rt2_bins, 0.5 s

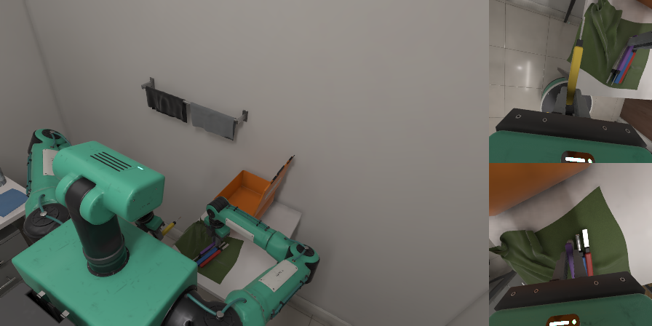R 523 25 34, 1 1 -100, -23 -97 -1, 12. L 375 207 95, 19 -21 -96, 0 -98 21, 15. Base. Camera -138 -368 1063, 72 33 -61, 49 -87 10

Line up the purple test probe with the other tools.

0 128 129 125 127 128 128 236 128 128 128 128 128 128 234 128 128 128
